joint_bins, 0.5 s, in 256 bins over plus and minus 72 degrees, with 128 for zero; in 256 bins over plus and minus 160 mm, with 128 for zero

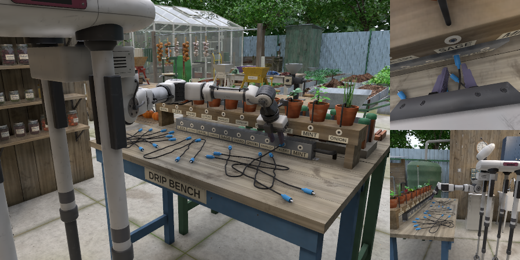R joints -22 90 91 96 -61 -81 -77, 831 -231 73, 50 0 -87, 1 -100 1, 31. Torso joints 612. Base. Camera -272 -782 438, 71 65 -26, 67 -74 -1

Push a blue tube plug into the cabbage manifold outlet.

94 129 127 155 128 130 134 73 130 128 128 128
